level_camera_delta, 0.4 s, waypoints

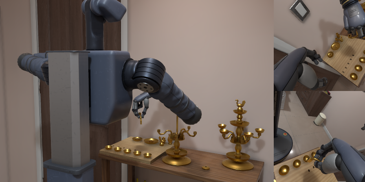R 20 301 1462, -3 100 -1, -99 -3 -10, 3, tips 15 38 124, 23 56 125, 7 55 125, -10 43 56, -22 42 50. L -175 185 1587, 0 100 0, -84 0 -54, 47, tips 15 -16 124, 24 -78 126, 7 -77 125, -10 -40 66, -22 -39 59. Base. Camera 529, 0 12 99, 100 0 0

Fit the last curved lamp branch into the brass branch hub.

R608491487501472499497t501516494i499494498m498491496r500499500l501500501 L500500500500500500499i500500500m500500500r500500499l500500500 B500500500
